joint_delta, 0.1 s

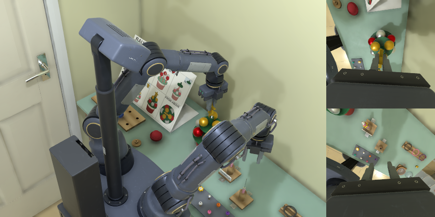R joints 9 10 12 108 -24 65 -22, 396 -254 281, 0 0 -100, 60 -80 0, 40. L joints -53 47 -45 84 13 66 91, 491 44 258, -1 1 -100, 99 -16 -1, 10. Torso joints 556. Base. Camera -499 -785 1497, 47 54 -70, 76 -65 2

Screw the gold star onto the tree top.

R500500500500501500500500 L508511507489506492497490 B500500500
